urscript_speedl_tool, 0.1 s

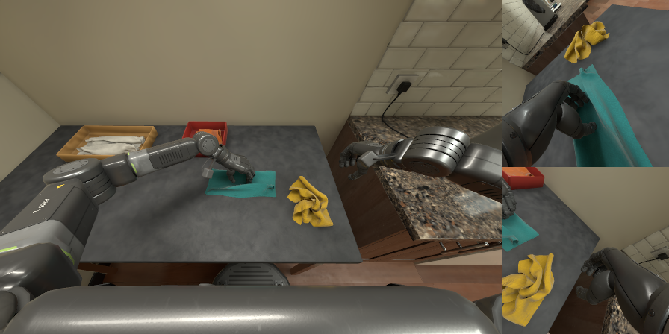R 301 421 307, 0 100 0, -14 0 99, 32, tips 15 24 124, 21 70 126, 4 70 126, -13 71 122, -27 73 109. L -42 575 367, 0 100 0, -100 0 0, 43, tips 15 -18 125, 21 -76 125, 4 -76 126, -13 -76 122, -27 -79 109. Base. Head 0 53. Camera 593, 0 80 60, 100 0 0

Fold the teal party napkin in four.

speedl(in_tool([0.000, 0.000, 0.000, 0.00, 0.00, 0.00]), a=5) # right
rq_move(171) # right
set_thumb([0.000, 0.000, 0.000]) # right
set_index([0.000, 0.000, 0.000]) # right
set_middle([0.000, 0.000, 0.000]) # right
set_ring([0.000, 0.000, 0.000]) # right
set_little([0.000, 0.000, 0.000]) # right
speedl(in_tool([0.001, 0.002, 0.010, 0.00, 0.00, 0.00]), a=5) # left
rq_move(140) # left
set_thumb([0.000, 0.000, 0.000]) # left
set_index([0.000, 0.000, 0.000]) # left
set_middle([0.000, 0.000, 0.000]) # left
set_ring([0.000, 0.000, 0.000]) # left
set_little([0.000, 0.000, 0.000]) # left
set_base([0.000, 0.000, 0.00])
set_head([0.00, 0.00])
